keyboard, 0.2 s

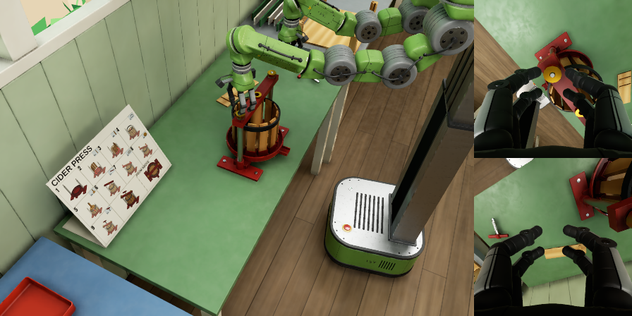R 207 935 1423, 1 100 2, -76 2 -64, 29, tips 18 -23 147, 18 23 146, -18 22 146, -18 -22 146. L 17 902 1081, 0 100 0, -47 0 89, 34, tips 18 25 147, 18 -25 147, -18 -25 147, -18 25 147. Base. Camera 1228, 0 73 68, 100 0 0

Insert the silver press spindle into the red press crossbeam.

R> d29 f30 w43 q1 L> x1
